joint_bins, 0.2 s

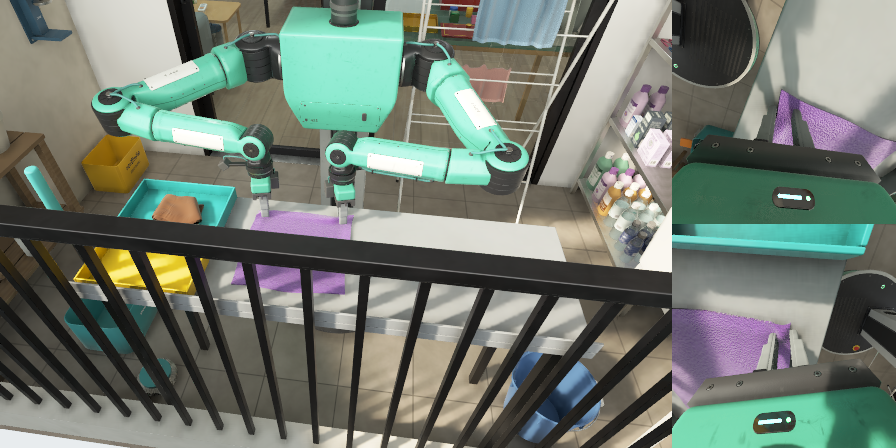R joints 81 51 -94 135 -107 85 -17, 409 -179 15, 9 2 -100, -97 -21 -9, 18. L joints 81 24 -93 125 -106 91 26, 410 34 14, 9 2 -100, 96 26 9, 23. Torso joints 585. Base. Camera 1257 91 829, -71 -6 -71, -10 100 1

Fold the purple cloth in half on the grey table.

128 128 128 128 127 128 128 34 128 128 128 129 128 128 129 39 128 128 128 128
